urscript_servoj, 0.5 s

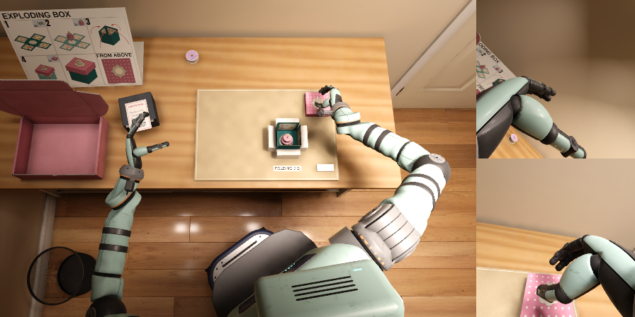R joints 0 61 -28 84 6 -37 136, 433 -527 889, 51 19 -84, 50 -86 11, 35, tips 13 16 104, 18 63 105, 3 63 105. L joints 40 34 -46 82 7 19 126, 552 18 1168, 0 -99 15, -99 -1 -11, 81, tips 13 10 103, 18 -89 104, 3 -89 105. Torso joints 403. Base. Camera 149 46 2114, 21 -16 -96, -59 -81 1
servoj([0.0028, 1.0696, -0.4958, 1.4746, 0.1000, -0.6437, 2.3735]) # right
rq_move(146) # right
set_thumb([0.013, 0.016, 0.104]) # right
set_index([0.018, 0.063, 0.105]) # right
set_middle([0.003, 0.063, 0.105]) # right
servoj([0.7038, 0.5901, -0.8104, 1.4314, 0.1275, 0.3242, 2.1981]) # left
rq_move(0) # left
set_thumb([0.013, 0.010, 0.103]) # left
set_index([0.018, -0.089, 0.104]) # left
set_middle([0.003, -0.089, 0.105]) # left
set_torso([0.403])
set_base([0.000, 0.000, 0.0000])

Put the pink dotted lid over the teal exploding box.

servoj([0.0099, 0.9451, -0.4153, 1.3646, 0.0532, -0.6816, 2.4583]) # right
rq_move(145) # right
set_index([0.018, 0.062, 0.105]) # right
set_base([0.000, 0.000, -0.0001])
